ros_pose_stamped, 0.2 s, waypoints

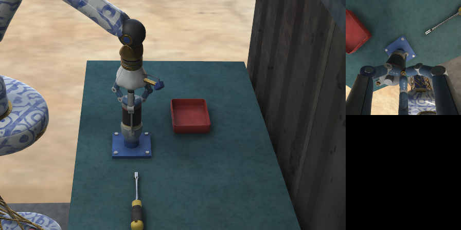R 510 94 179, -4 10 -99, -62 -78 -5, 12, tips 0 -14 133, 12 7 133, -12 7 132. Base. Camera 1089 -1169 1113, -28 77 -57, 93 36 4
pose: {position: {x: 0.5099, y: 0.0941, z: 0.1787}, orientation: {x: -0.942, y: 0.330, z: 0.037, w: 0.042}}
gripper: {position: 0.0122}
thumb: {thumb_x: 0.0000, thumb_y: -0.0142, thumb_z: 0.1329}
index: {index_x: 0.0121, index_y: 0.0067, index_z: 0.1327}
middle: {middle_x: -0.0123, middle_y: 0.0073, middle_z: 0.1323}
base: {forward: 0.0000, left: 0.0000, turn_left: 0.000}

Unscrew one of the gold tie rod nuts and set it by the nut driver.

pose: {position: {x: 0.5099, y: 0.0940, z: 0.1787}, orientation: {x: -0.944, y: 0.326, z: 0.037, w: 0.042}}
gripper: {position: 0.0028}
thumb: {thumb_x: 0.0000, thumb_y: -0.0090, thumb_z: 0.1329}
index: {index_x: 0.0072, index_y: 0.0047, index_z: 0.1327}
middle: {middle_x: -0.0083, middle_y: 0.0053, middle_z: 0.1323}
base: {forward: 0.0001, left: 0.0001, turn_left: 0.000}
